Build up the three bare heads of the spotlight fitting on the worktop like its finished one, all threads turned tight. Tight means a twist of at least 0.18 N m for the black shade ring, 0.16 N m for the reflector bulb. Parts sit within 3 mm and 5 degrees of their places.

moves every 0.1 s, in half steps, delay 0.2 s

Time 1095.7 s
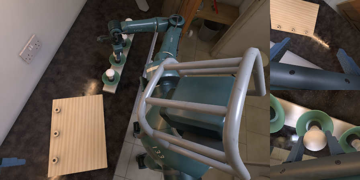C567 R488695389501600500479501598049e563639398 L449593230501600500513500401110e512568204

R502500499502616504500e502504499
R504500498500614504500
R503500496499616503500e502508499
R501500497499616503500
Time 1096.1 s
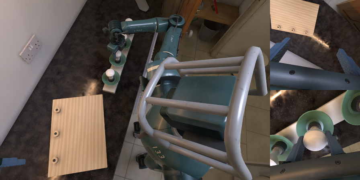C567 R488695389500600500559500580049e563640398 L449593230501600500513500401110e512567203

R501500497499606503500e502508499
R501500497499586503500
R500500500501560502500
R500500500500530500500
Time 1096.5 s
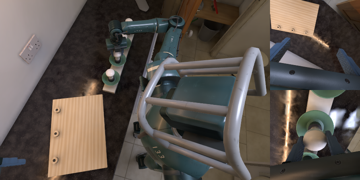C567 R488695389500600500599500512049e563641398 L449593230501600500513500401110e512568203

hold
hold
R500500500500502500516
hold
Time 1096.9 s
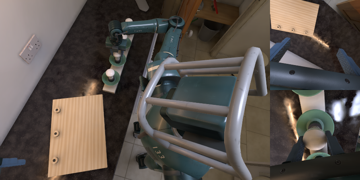C567 R488695389500600500599500486049e563641398 L449593230501600500513500401110e512567203

hold
hold
hold
hold
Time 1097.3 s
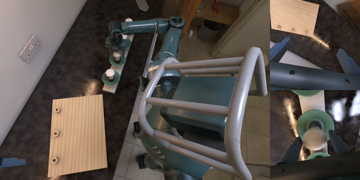C567 R488695389500600500599500485064e563641398 L449593230501600500513500401110e512567203

R500476500
R500452500e498504501
R500430500
R496418497500500500508e485482506
R481420481e468460513
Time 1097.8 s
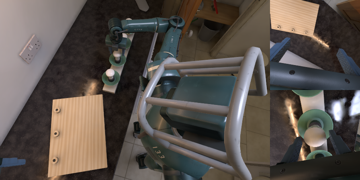C567 R488690389500600500599500485064e563641398 L449593230501600500513500401110e512567203

R461436462500500500520e446460518
R440464444e422476520
R427488433498500501522
R421502427
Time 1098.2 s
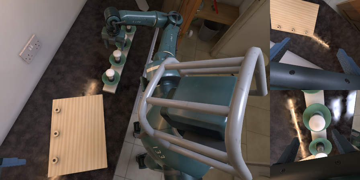C567 R485674385500600500599500485081e556635400 L449593230501600500513500401110e512567203

R426502431498500501513
R440502444
R457502459
R478500480
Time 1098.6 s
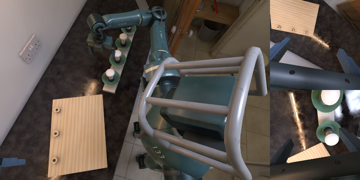C567 R469672371500600500599500485110e535633402 L449593230501600500513500401110e512567203

hold
R500500500
hold
hold
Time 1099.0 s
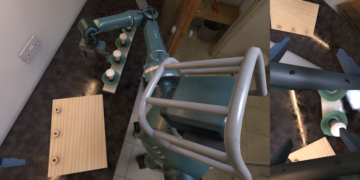C567 R463672366500600500599500485110e527633402 L449593230501600500513500401110e512567203

hold
hold
hold
hold
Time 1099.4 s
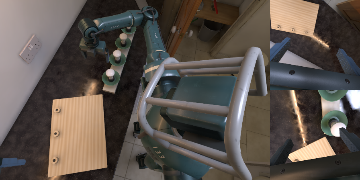C567 R463673366500600500599500485110e528633402 L449593230501600500513500401110e512567203

hold
hold
hold
hold
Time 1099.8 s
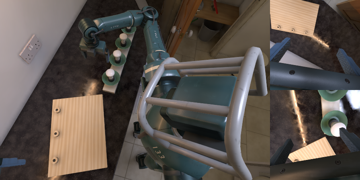C567 R463673366500600500599500485110e528633402 L449593230501600500513500401110e512567203

done
